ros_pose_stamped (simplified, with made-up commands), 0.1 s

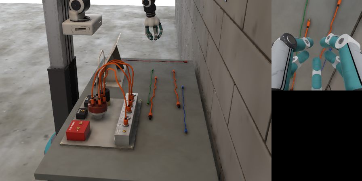R 567 -20 300, 17 17 -97, 80 -60 3, 31, tips 0 -24 147, 22 -7 147, 14 19 147, -14 19 147, -22 -7 147. Base. Camera 635 -2005 832, -9 90 -42, 100 10 0
pose: {position: {x: 0.5671, y: -0.0202, z: 0.3000}, orientation: {x: -0.888, y: -0.444, z: -0.114, w: 0.037}}
gripper: {position: 0.0308}
thumb: {thumb_x: 0.0000, thumb_y: -0.0236, thumb_z: 0.1468}
index: {index_x: 0.0224, index_y: -0.0075, index_z: 0.1468}
middle: {middle_x: 0.0138, middle_y: 0.0189, middle_z: 0.1467}
ring: {ring_x: -0.0136, ring_y: 0.0188, ring_z: 0.1469}
little: {little_x: -0.0223, little_y: -0.0072, little_z: 0.1469}
base: {forward: 0.0000, left: 0.0000, turn_left: 0.000}

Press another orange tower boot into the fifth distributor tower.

pose: {position: {x: 0.5702, y: -0.0204, z: 0.2650}, orientation: {x: -0.921, y: -0.375, z: -0.098, w: 0.044}}
gripper: {position: 0.0310}
thumb: {thumb_x: 0.0000, thumb_y: -0.0230, thumb_z: 0.1471}
index: {index_x: 0.0227, index_y: -0.0076, index_z: 0.1469}
middle: {middle_x: 0.0136, middle_y: 0.0194, middle_z: 0.1470}
ring: {ring_x: -0.0136, ring_y: 0.0194, ring_z: 0.1471}
little: {little_x: -0.0225, little_y: -0.0071, little_z: 0.1472}
base: {forward: 0.0000, left: 0.0002, turn_left: 0.000}
